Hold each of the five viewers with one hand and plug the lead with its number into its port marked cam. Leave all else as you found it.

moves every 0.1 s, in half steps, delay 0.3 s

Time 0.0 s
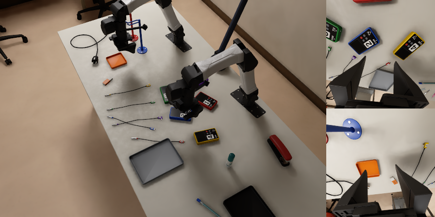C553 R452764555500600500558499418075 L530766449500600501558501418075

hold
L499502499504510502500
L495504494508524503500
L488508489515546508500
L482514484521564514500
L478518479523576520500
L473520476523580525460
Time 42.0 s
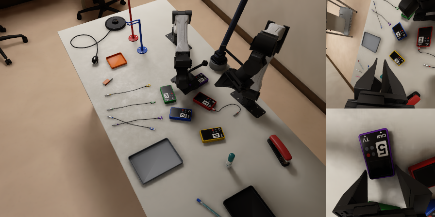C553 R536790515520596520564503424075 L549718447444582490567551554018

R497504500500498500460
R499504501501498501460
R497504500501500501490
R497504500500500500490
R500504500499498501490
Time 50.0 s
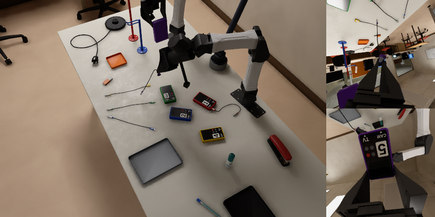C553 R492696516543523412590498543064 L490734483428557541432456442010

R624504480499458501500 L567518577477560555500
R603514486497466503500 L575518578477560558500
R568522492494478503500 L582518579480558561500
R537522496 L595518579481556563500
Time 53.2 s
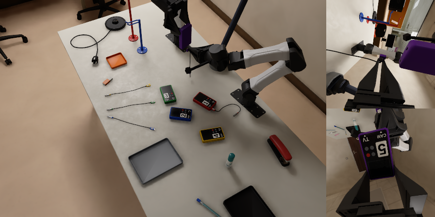C553 R521701511569523431571499571064 L526737518456522587488402518010

hold
hold
L499480499499500501500
L499466496500498500500
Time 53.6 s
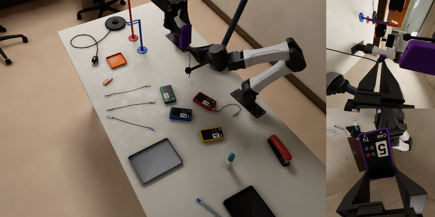C553 R521701511569523431571499571064 L526737518456522587488402518010

L497464494
L499472496
L500482497
hold
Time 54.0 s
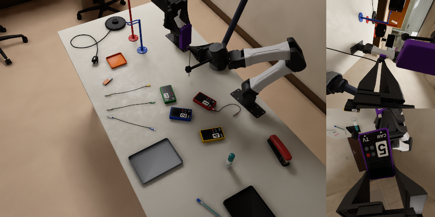C553 R521701511569523431571499571064 L526733517455522587488402518010

hold
hold
L500494503501500499500
R499494499 L498488504
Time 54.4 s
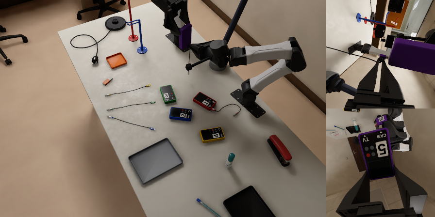C553 R521701511569523431571499571064 L526731517455522586487402518010

R497502500501502501500 L496474504500502508500
R497510503506502500500 L493458504499504523500
R496516504508504500500 L493448504498506531500
R496522504511506501500 L493440504498506537500
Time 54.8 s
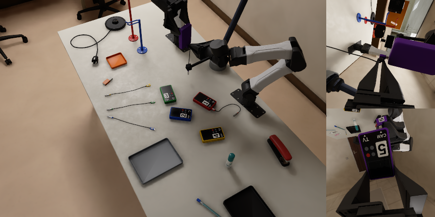C553 R521701511569523431571499571064 L526730517455522586486403517010

R494526505514506501500 L496438504497508538500
R491528505516508499500 L496440501
R493530507 L496442498497506535500
R494532511520508498500 L494444497497504535500
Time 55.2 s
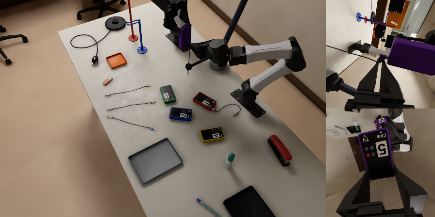C553 R521701511568524431571499570064 L526729517455521587487402517010

R502532517524506494500 L490444495495502534500
R507532523528504489500 L485444492494498535500
R513532529530502486500 L481446490494496535500
R517532533532502482500 L478446488494494535500
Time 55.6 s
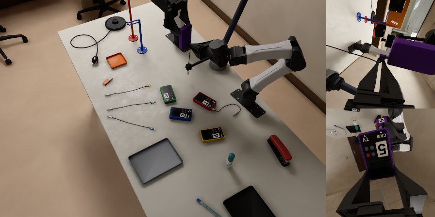C553 R521701511568523431571499570064 L526729516455521587488402517010

R515534532533502483500 L477438489498494540500
R514536530 L479430492502494544500
R509534525532504488500 L482428495506494548500
R503534519527506492500 L487426498509496551500
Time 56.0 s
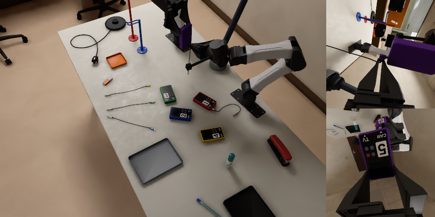C553 R521701511569523432570498571064 L526729516455521587487402517010

R495538512523508496500 L496416501508498560500
R488542508523510498500 L504400504506502570500
R488550511527512500500 L508382503499502579500
R489558512533512500500 L511366503493502585500
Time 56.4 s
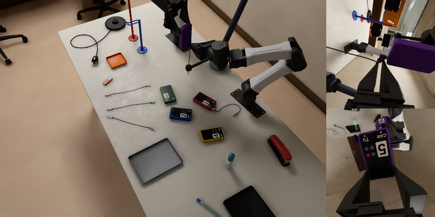C553 R521701511569523431571499571064 L525728516453512588490401508010

R488560514 L511366503490502584500
R485558513533514500500
L513372502
R488558514
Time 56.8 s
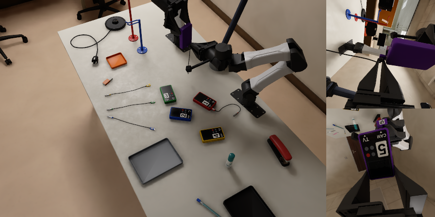C553 R521702511569523432570498571064 L525727517453505588495400504010

hold
hold
R482566516535516503500 L517350504488500591500
R481576520540518502500 L524326503486500604500
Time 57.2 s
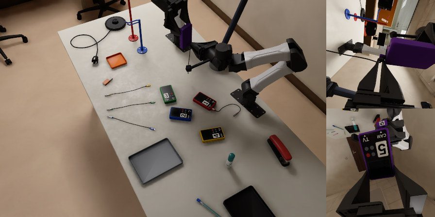C553 R521702511569523432570497571064 L526727517453505588496400504010

R480586526545518502500 L530308500484500614500
R480596529551520503500 L535296500484500625500
L537300502482500627500
R480592529 L534310499482498621500
R483570523538516503500 L523352498487498593500
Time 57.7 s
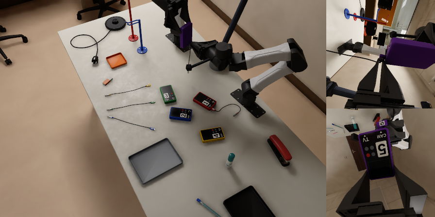C553 R521702511569523432571497571064 L526724517453504588498400503010

R488548516525512504500 L510398499491500565500
R490532509517508504500 L501434499495500542500
R489526502511506503500 L496460498497500527500
R490522504508506503500 L496460498499500525500
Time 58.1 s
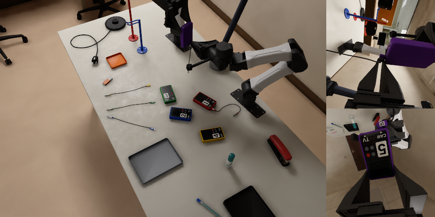C553 R522701511570522432570498571064 L526725517453505588496400504010

R491522505 L496458498
hold
L499450499
R493522504511506503500 L499448499
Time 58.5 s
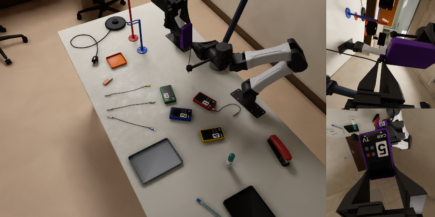C553 R521701511570522432570499571064 L526727517453507588493400504010

R491526505513508502500 L497440500493500528500
R490532507518508502500 L499424501489502529500
R487550509525512501500 L501390504486504550500
R485570513537516502500 L504352504487504581500
R481588520545518502500 L508322506486506607500
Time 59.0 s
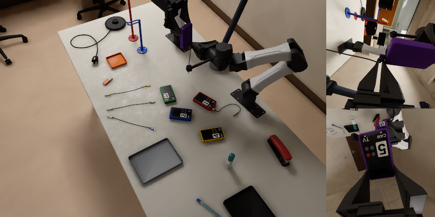C553 R521701511570522432570499571064 L526727517454509588491401505010

R476600524554522503500 L515300511484506625500
R477598529 L518298511482506629500
R479594527549520504500 L517312507482506621500
R484574518538516503500 L507354502487504593500
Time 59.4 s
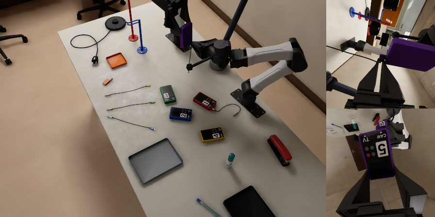C553 R521701511570523432570497571064 L527725517455511589490401507010

R488548511525512504500 L497400497491502565500
R490530507515510505500 L494438497495500542500
R491522502511508503500 L493466498499500525500
R493522501511506503500 L493466498499500523500
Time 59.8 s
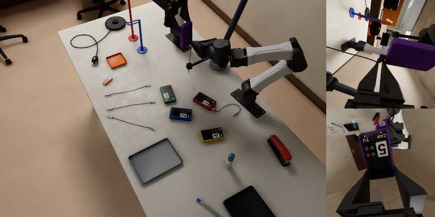C553 R522701511570522432570497571064 L526725517455512588490401508010

L493462498499500523500
hold
hold
R491526502513508502500 L492446500506498540500
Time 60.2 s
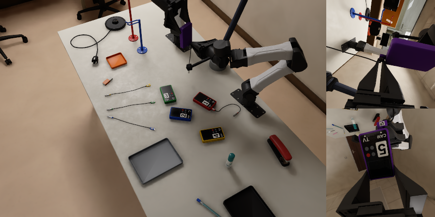C553 R522700511570522432570498572064 L526727517454513588488401508010

R490534504515510502500 L493432498513498556500
R490550509525512501500 L501394499506498578500
R486566515535514500500 L514352501493498597500
R483584520545518500500 L527318500485496615500
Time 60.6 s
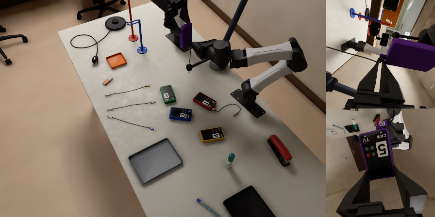C553 R521701511569523431571499571064 L526727517453509588489401504010

R480596526552520501500 L537294499483496631500
R479596527552520501500 L540292499482496635500
R482588527548518503500 L537304499482496627500
R485568519537514502500 L526346499486496598500
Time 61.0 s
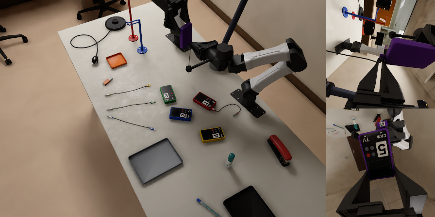C553 R521702511569524432571497570064 L525726517452502588494400500010

R487546512524510503500 L511396498491498567500
R491528508514508504500 L502436496493498544500
R493520501508506503500 L496460496496500528500
R493518504508506503500 L496464496496500525500
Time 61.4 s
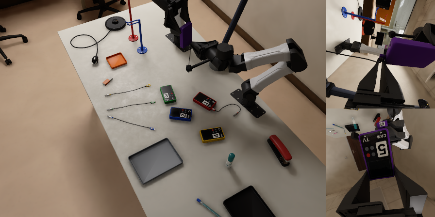C553 R521702511569523432571497571064 L526725517452502588497400500010

hold
hold
R494514503506504503500 L497464497496500522500
R496508501503502503500 L499478499494500514500
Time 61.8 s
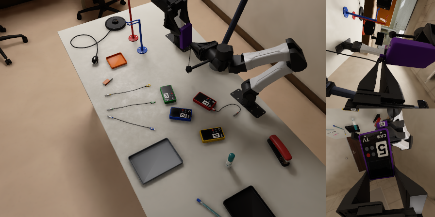C553 R521701511569522432570498571064 L525727516453503588494400501010

R499496501497500503500 L503504497494500497500
R501484499490498504500 L507528496500498482500
R501482499490498504500 L506532497503498479500
hold
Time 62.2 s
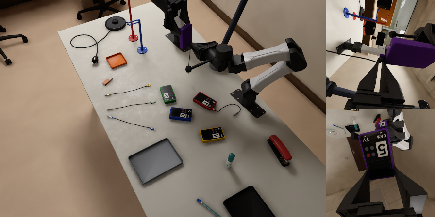C553 R521701511570522432570499571064 L525728516453506588493400503010

L504530499
hold
R499488499 L504524499504500483500
R496504501500502503500 L504496499500500500500
R493524504510506502500 L504458499497500524500
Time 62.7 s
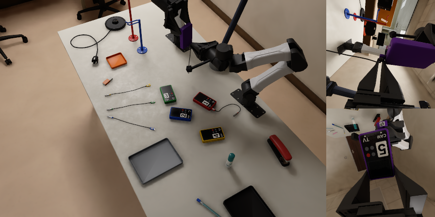C553 R522700511570521432570500572064 L526728516453506588493400503010

R488546511523512501500 L504410499493500552500
R484568518535516500500 L507362502487502581500
R480588523548520500500 L515318505480504607500
R477606529559522500500 L526284508473504629500
R477610531562524500500 L536274508476502640500
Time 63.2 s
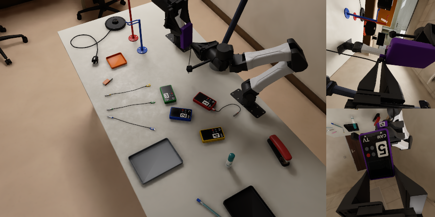C553 R521701511570522432570500571064 L526726516453505588494400503010

R478612536562524500500 L542276505482500645500
R478614536564524502500 L544278504482498648500
R478606533561522502500 L541288504481498643500
R480576523542518502500 L525340501486498610500
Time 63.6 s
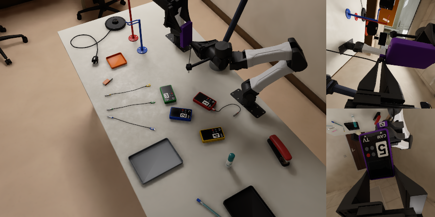C553 R521702511569523432571498571064 L526724516454506588495400504010

R487544512525512504500 L508402500492498569500
R491514505510506505500 L500458500495498534500
R493498498498502504500 L496500498500498506500
R496494498496502504500 L496506498501498499500
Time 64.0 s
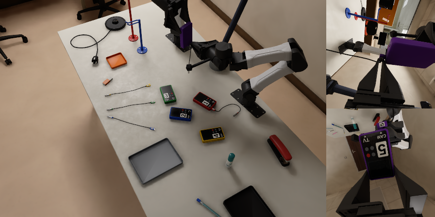C553 R521701511570523432570497571064 L526725517453505588496400504010

L496504498
R496498498497502506500
hold
hold
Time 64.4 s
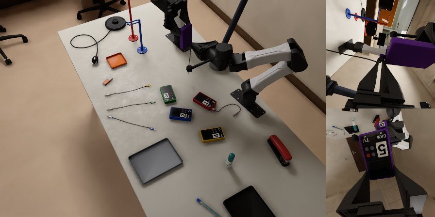C553 R521701511570522432570497571064 L526727516453506588494400504010

hold
hold
L500492500501500504510
R496496498496502504500 L500498500501500501508
R496496498 L500498500500500503500
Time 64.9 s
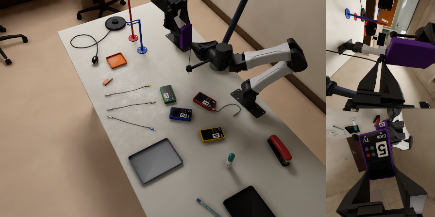C553 R521701511570523432570498571064 L526728516453507588493400504010

L500500500
L501500499
L505498493
L508496488
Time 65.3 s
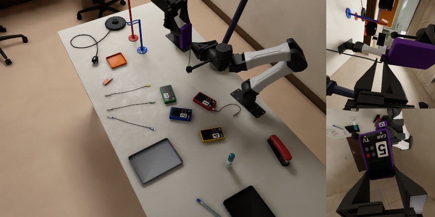C553 R521700511570522432570499571064 L526729516453507588491400503018

L512496481
L514498477
L511498482
hold
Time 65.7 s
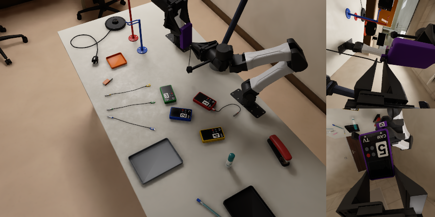C553 R521700510570522432570500571064 L527728515453507588492400503018

hold
hold
L504522502
L506542503
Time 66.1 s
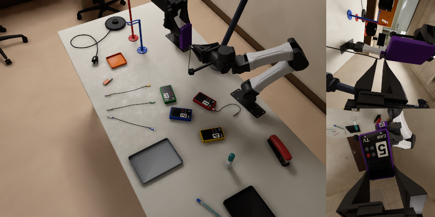C553 R521700510569523431570499571064 L528728512452507588492400503018

L496540504
L483522505
L475506509
L478498512
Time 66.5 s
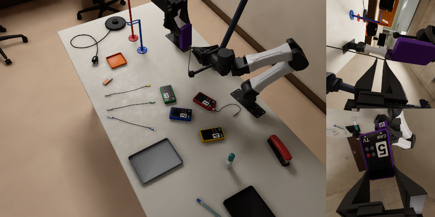C553 R521700510569523431570499571064 L528733512453507588492400503018

R500498500 L484486509501500504500
R499502501499500501500 L493476504500500508500
R497510503504502502500 L496462501498500518500
R496516504508504500500 L499450501494500527500
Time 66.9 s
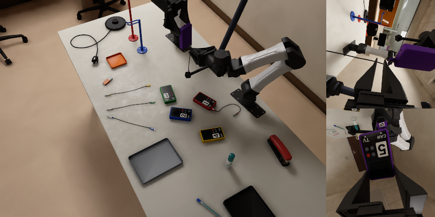C553 R521701511569523431571499571064 L524734514453506588492400503018

R491528505516506499500 L500430500492500542500
R491540508521508500500 L501410501490500555500
R491550511527510500500 L501392501488500567500
R491558514530512500500 L503378503486500577500
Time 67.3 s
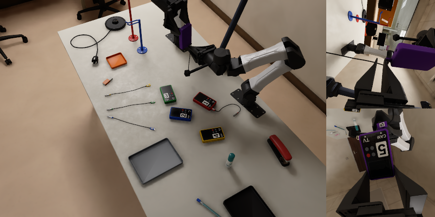C553 R521701511569524431571499570064 L524731514453506588495400503017

R489560515531512499500 L503376503
R489556512530512500500 L504384502488500573500
R491542508521510500500 L500410500490500558500
R493524504511506501500 L499442499494498538500
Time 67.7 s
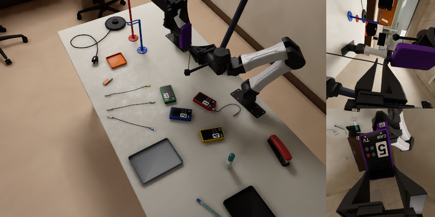C553 R521702511569524431571498570064 L524730515453505588496400504016

R497508503504502502500 L499478499498498518500
R501492501497500503500 L500508497500498503500
R501492499496500501500 L507520493501498499500
L513520488
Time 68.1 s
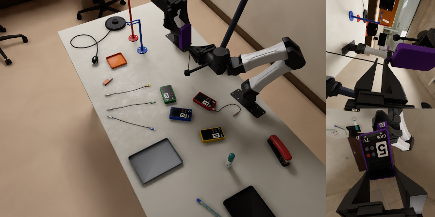C553 R521701511569523432570499571064 L524732514453506588493400504018

L509508489501500504500
hold
L501498499
hold
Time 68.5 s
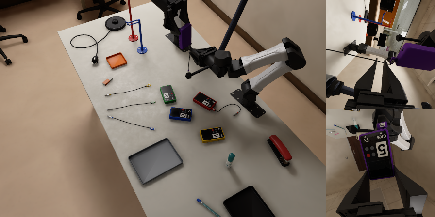C553 R521701511569522432570500571064 L526736513452507588491400503018

R500492500 L503502497
R497480500499500501500 L512520484
R496468498506502497500 L516542467500500497500
R509478486528510483500 L495556437504486478500
R523500474553518469500 L468560413512472457500
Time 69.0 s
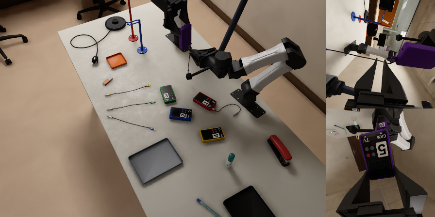C553 R521701511569522431570499571064 L526737512452506588492400503018

R533516468570524461500 L451560404517460441500
R540526467574528460500 L447554408519456434540
R544530466574532460500 L451550412518454433540
R547534463574536463500 L456552413519452432540
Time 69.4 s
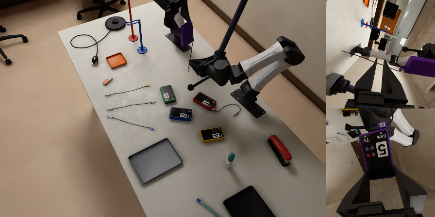C553 R523699508567530432574474562064 L523747499443513582473404496018

R549538461574538466500 L468552413519450434523
R550544460574542466500 L478552415519448434500
R552548459572544470500 L492552416516448434500
R552554459571546474500 L504552418516448434500
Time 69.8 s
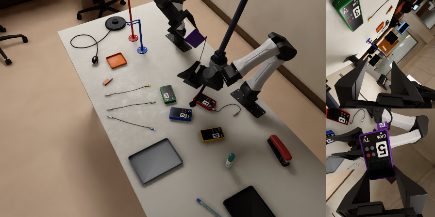C553 R531705502562546437572434522064 L514757483431532564440425473075

R550564460570548480500 L516548419515448436500
R547574466569550484500 L524542419513448437500
R540592472568550492500 L532538422510446437500
R529606485567546499500 L541536428510446437500
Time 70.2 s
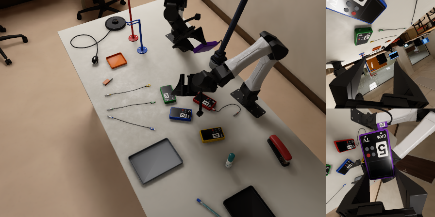C553 R540715494555564446557424468064 L513766467431556545429458443075

R511618501563538508500 L547530433509446438500
R496624520559526514500 L553526436506446438500
R478620541551510518500 L557520438502448439500
R466614561544496516500 L561516442499448439500
